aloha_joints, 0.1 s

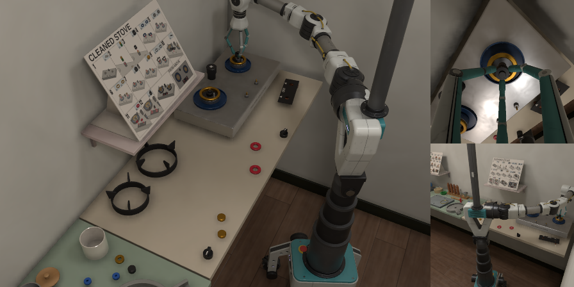R joints 97 83 -86 48 -96 97 -17, 421 -760 144, 0 0 -100, -96 29 0, 29, tips 0 -21 199, 19 10 199, -18 10 199. Torso joints 375. Base. Camera 458 1172 1434, 3 -71 -70, -100 -4 0
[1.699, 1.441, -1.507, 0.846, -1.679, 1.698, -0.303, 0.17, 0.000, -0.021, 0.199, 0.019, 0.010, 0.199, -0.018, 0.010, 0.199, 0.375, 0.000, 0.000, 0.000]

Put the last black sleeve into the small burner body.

[1.692, 1.439, -1.510, 0.855, -1.683, 1.694, -0.293, 0.08, 0.000, -0.018, 0.198, 0.013, 0.008, 0.198, -0.012, 0.007, 0.197, 0.375, 0.000, 0.000, 0.000]
